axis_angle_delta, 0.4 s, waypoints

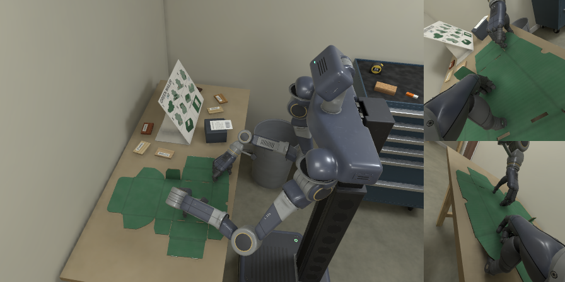R 388 -123 3, 13 13 -98, 69 70 19, 30, tips 16 16 107, 16 78 108, 6 43 74, -10 40 66, -22 39 59. L 524 64 17, 1 -1 -100, 0 100 -1, 72, tips 15 -3 124, 21 -91 125, 4 -91 125, -12 -92 122, -27 -92 108. Base. Camera 349 957 1241, 6 -73 -68, -99 -10 2

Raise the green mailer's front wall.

right position: -0.1 2.1 -0.1; rotation: 0.00 -0.03 -1.00 12.7; gripper: 3.0; thumb: 0.0 0.1 0.0; index: 0.0 -0.1 0.0; middle: 0.0 0.0 0.0; ring: -0.1 0.0 0.0; little: 0.1 0.0 0.0
left position: -0.1 0.0 -1.1; rotation: 0.70 0.69 0.18 0.9; gripper: 6.9; thumb: 0.1 -0.5 0.1; index: 0.0 0.1 0.0; middle: -0.1 -0.3 0.2; ring: 0.0 0.0 0.0; little: 0.0 -0.1 -0.1
base: 0.0 0.0 0.0
